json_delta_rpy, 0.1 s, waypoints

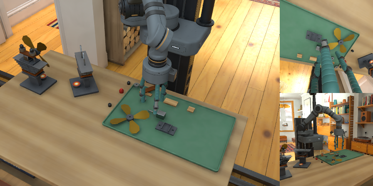R 480 148 118, -1 -1 -100, 90 -44 0, 71. Base. Camera 1233 449 899, -67 -32 -67, -45 89 3

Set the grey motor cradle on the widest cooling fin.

{"arm": {"position": {"x": 11.7, "y": 52.5, "z": -52.9}, "rotation": {"roll": 0.7, "pitch": -0.2, "yaw": 21.8}}, "base": {"forward": 0.0, "left": -0.1, "turn_left": 0.0}}
